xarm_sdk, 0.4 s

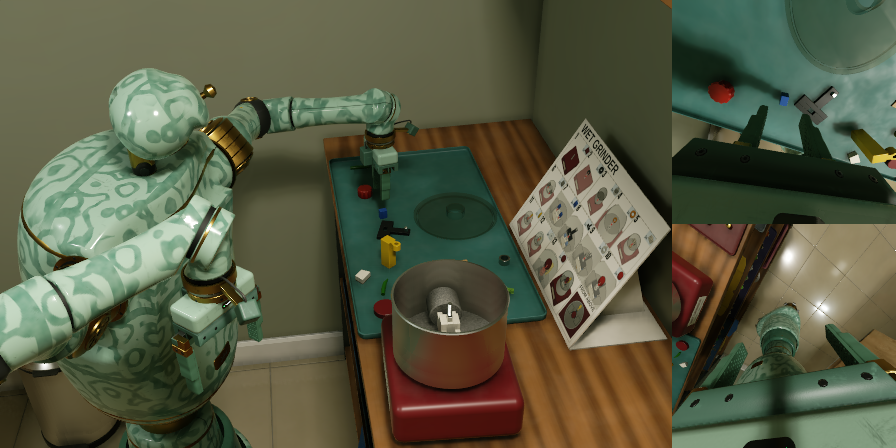R 312 -228 328, 1 0 -100, -29 -96 -1, 110. L 268 604 84, 0 -2 -100, 59 -81 2, 45. Base. Camera 767 -914 1091, -31 76 -57, 94 34 -6
right.set_servo_cartesian([311.6, -228.3, 327.8, -179.7, -0.6, -17.0])
right.set_gripper_position(850)
left.set_servo_cartesian([268.4, 604.0, 84.1, 178.9, 0.8, 35.9])
left.set_gripper_position(347)
base.move(0.0, 0.0, 0.0)

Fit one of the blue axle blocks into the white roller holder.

right.set_servo_cartesian([311.7, -228.8, 327.5, -179.7, -0.6, -17.0])
left.set_servo_cartesian([267.8, 604.9, 76.2, 179.2, 0.5, 35.9])
